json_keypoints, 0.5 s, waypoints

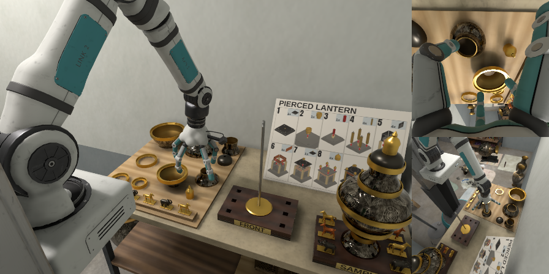R 535 -62 100, -2 13 -99, -57 81 12, 117, tips 0 -70 147, 113 -37 129, 38 53 147, -38 52 147, -113 -37 129. Base. Camera -187 -435 641, 80 36 -48, 38 -92 -5
{"arm": {"points": [537.5, -77.2, 219.4, 574.7, -117.4, 92.5, 496.1, -5.9, 108.4], "thumb": [0.0, -70.5, 147.1], "index": [112.8, -37.0, 128.8], "middle": [38.1, 52.5, 146.8], "ring": [-37.8, 52.4, 146.6], "little": [-112.9, -36.9, 129.1]}, "base": [0.0, 0.0, 0.000]}

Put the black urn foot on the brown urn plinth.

{"arm": {"points": [563.7, -148.8, 229.8, 575.0, -174.5, 99.7, 546.6, -66.0, 127.0], "thumb": [0.0, -57.6, 147.1], "index": [112.2, -36.3, 129.4], "middle": [31.3, 42.9, 146.3], "ring": [-30.8, 42.6, 146.1], "little": [-112.9, -37.0, 129.3]}, "base": [-0.2, 0.2, 0.000]}
